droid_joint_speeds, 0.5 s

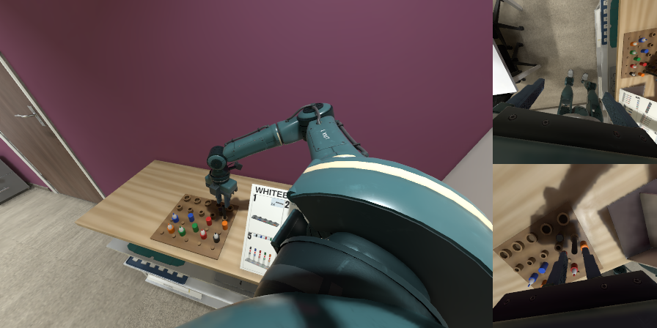R joints 95 66 -119 103 86 -66 122, 421 -354 128, 0 0 -100, -99 -10 0, 29. L joints 125 38 -97 105 -60 97 -113, 393 139 443, 0 0 -100, 0 -100 0, 110. Torso joints 484. Base. Head -52 36. Camera 83 -69 627, 50 -64 -59, -79 -62 0

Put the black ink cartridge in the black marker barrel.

[-0.07, -0.04, -0.01, -0.04, -0.03, 0.07, 0.01, 0.74, 0.00, 0.00, 0.00, 0.00, 0.00, 0.00, 0.00, 0.00, 0.000, 0.000, 0.000, 0.000, 0.00, 0.00]
